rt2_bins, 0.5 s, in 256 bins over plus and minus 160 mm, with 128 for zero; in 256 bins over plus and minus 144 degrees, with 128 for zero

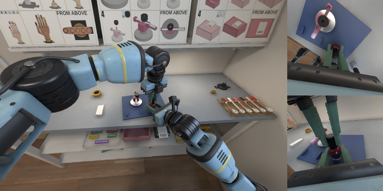R 576 -54 812, 79 53 -30, 56 -83 1, 34. L 572 -56 857, -1 0 -100, 49 -87 -1, 19. Base. Head -1 43. Camera 228 -2 1208, 73 -2 -68, -3 -100 0

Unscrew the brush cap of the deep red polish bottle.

0 128 128 128 128 128 128 210 129 128 128 128 128 171 184 128 128 128 128 128
